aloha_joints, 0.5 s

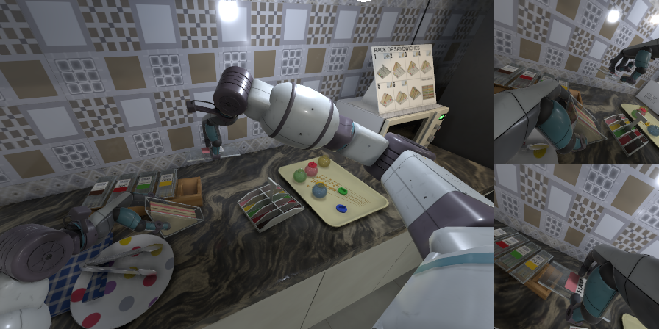R joints 84 58 -50 117 55 -89 63, 710 -270 252, 2 13 -99, 97 -23 -1, 26, tips 24 27 134, 25 90 136, 9 56 78. L joints 47 26 -29 121 54 -65 56, 621 -66 159, -17 -78 -60, -98 20 0, 51, tips 22 -21 153, 30 -93 155, 6 -93 155. Torso joints 500. Base. Head -34 35. Camera 175 -50 595, 68 -46 -57, -56 -83 0
[0.821, 0.450, -0.513, 2.105, 0.941, -1.139, 0.981, 0.43, 0.022, -0.021, 0.153, 0.030, -0.093, 0.155, 0.006, -0.093, 0.155, 1.460, 1.007, -0.870, 2.035, 0.955, -1.547, 1.108, 0.22, 0.024, 0.027, 0.134, 0.025, 0.090, 0.136, 0.009, 0.056, 0.078, 0.500, 0.000, 0.000, 0.000, -0.598, 0.607]

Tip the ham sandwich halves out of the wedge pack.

[0.873, 0.459, -0.555, 2.119, 0.879, -1.224, 1.000, 0.31, 0.025, -0.059, 0.143, 0.030, -0.067, 0.149, 0.006, -0.079, 0.151, 1.379, 1.046, -0.887, 1.875, 0.912, -1.367, 0.997, 0.09, 0.026, 0.047, 0.126, 0.028, 0.070, 0.128, 0.009, 0.056, 0.078, 0.500, 0.000, 0.000, 0.000, -0.598, 0.607]
